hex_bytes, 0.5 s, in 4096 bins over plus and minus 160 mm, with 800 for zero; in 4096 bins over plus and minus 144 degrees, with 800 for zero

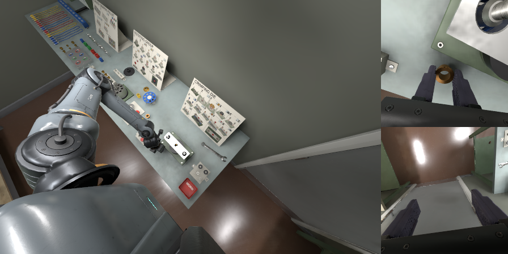R 495 320 -273, 0 100 0, -71 0 71, 94. L -215 887 181, 0 100 0, 87 0 -50, 32. Base. Head 45 69. Camera 931, 0 93 36, 100 0 0

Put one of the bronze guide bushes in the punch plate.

8008008008008008000008EFB55407800800800FFF800800800800800
